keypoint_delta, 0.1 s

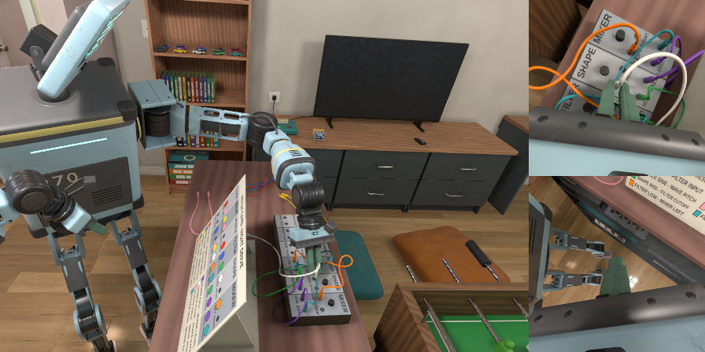R -378 595 611, 33 85 41, 77 0 -63, 0. L 186 701 605, 16 86 -48, -95 1 -30, 9. Base. Camera 781, 4 55 83, 100 -7 0

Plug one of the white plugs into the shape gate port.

R501500499497500503504500498 L501500500506502505489502499 B500500500
